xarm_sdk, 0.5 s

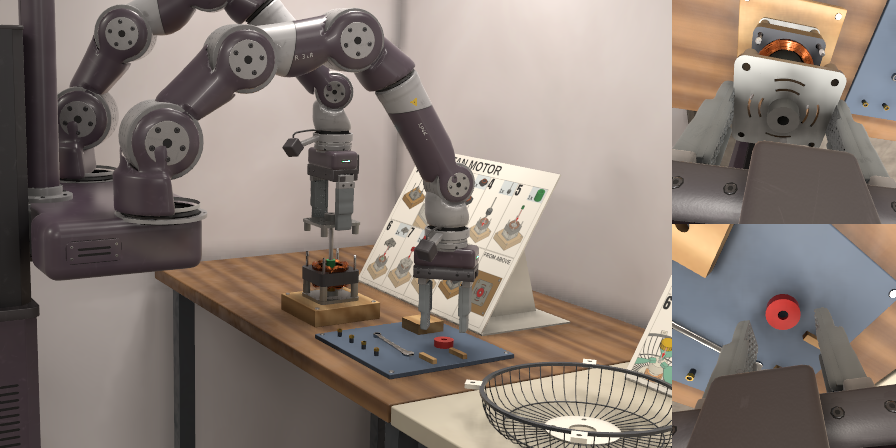R 499 -271 40, 0 -1 -100, 71 -71 1, 50. L 442 -1 164, 0 0 -100, 0 -100 0, 75. Base. Camera -441 -1586 493, 48 86 -18, 87 -49 2
right.set_servo_cartesian([499.2, -271.4, 40.5, 179.5, 0.2, 45.0])
right.set_gripper_position(451)
left.set_servo_cartesian([442.0, -0.7, 164.2, -179.9, 0.0, 0.0])
left.set_gripper_position(678)
base.move(0.0, 0.0, 0.0)

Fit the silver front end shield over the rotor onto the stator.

left.set_servo_cartesian([441.7, -1.0, 151.8, -179.9, 0.0, 0.0])
left.set_gripper_position(588)
